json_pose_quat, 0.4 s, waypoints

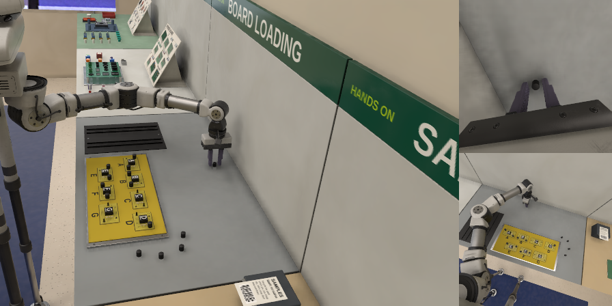R 889 -14 869, 0 0 -100, -100 0 0, 27. Base. Camera 439 -1419 1729, 30 82 -48, 95 -29 9
{"arm": {"position": [0.889, -0.014, 0.869], "rotation": [0.000, 0.708, -0.707, 0.002], "gripper": 0.027}, "base": [0.000, 0.000, 0.000]}

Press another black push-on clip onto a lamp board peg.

{"arm": {"position": [0.889, -0.013, 0.868], "gripper": 0.000}}
